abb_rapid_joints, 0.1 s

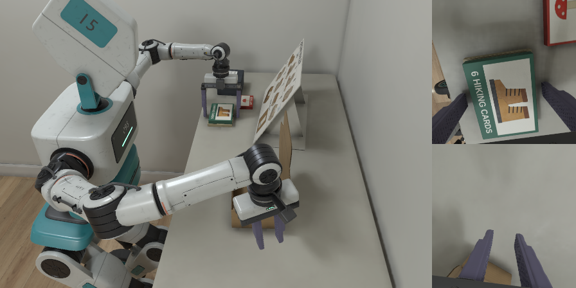R joints 119 41 -108 62 -66 94 -93, 576 -309 163, 10 15 -98, -91 -38 -15, 36. L joints 125 88 -119 101 -79 93 -76, 377 464 18, 1 -15 -99, 100 2 0, 125. Torso joints 210. Base. Camera 548 -935 893, -11 80 -59, 99 12 -3
T_ROB_R: MoveAbsJ [119.0,40.6,-107.6,62.0,-65.6,93.6,-92.5], vmax, fine, tool0;
T_ROB_R: g_MoveTo 36.1;
T_ROB_L: MoveAbsJ [125.3,87.7,-119.4,100.8,-79.1,93.3,-75.6], vmax, fine, tool0;
T_ROB_L: g_MoveTo 125.1;
Set_torso [210.0];
Set_base [0.0,0.0,0.0];

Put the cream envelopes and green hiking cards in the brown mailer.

T_ROB_L: g_MoveTo 100.1;
Set_base [-0.2,0.0,0.0];
